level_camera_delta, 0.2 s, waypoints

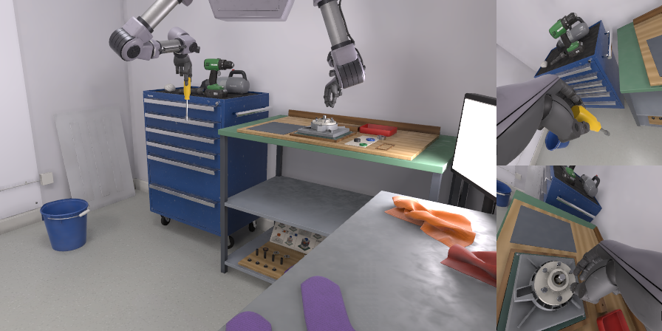R 386 244 1817, 0 100 0, -34 0 94, 14, tips 15 35 123, 22 64 125, 5 63 125, -11 41 62, -27 38 56. L -281 156 1855, 0 100 0, -1 0 -100, 21, tips 15 -25 124, 22 -61 125, 5 -62 125, -12 -43 55, -28 -40 51. Base. Camera 1243, 0 29 96, 100 -1 0

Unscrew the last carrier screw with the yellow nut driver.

R498501501500500500493t499504501i500496500m500495500r501500504l500500503 L499499501500500500485t505462484i499518493m500522486r500500500l500500500 B500500500
